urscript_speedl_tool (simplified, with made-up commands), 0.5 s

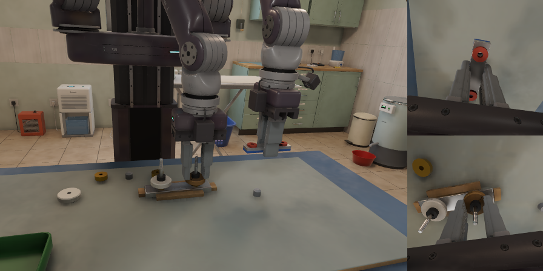R 0 255 497, -1 100 1, 96 1 26, 28. L 140 206 520, 0 100 0, 27 0 -96, 19. Base. Camera 308, 2 34 94, 100 -6 0

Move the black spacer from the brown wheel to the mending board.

right: speedl(in_tool([0.001, -0.001, -0.001, 0.00, 0.00, 0.00]), a=5)
right: rq_move(255)
left: speedl(in_tool([0.000, 0.000, 0.000, 0.00, 0.00, 0.00]), a=5)
left: rq_move(255)
set_base([0.000, 0.000, 0.000])
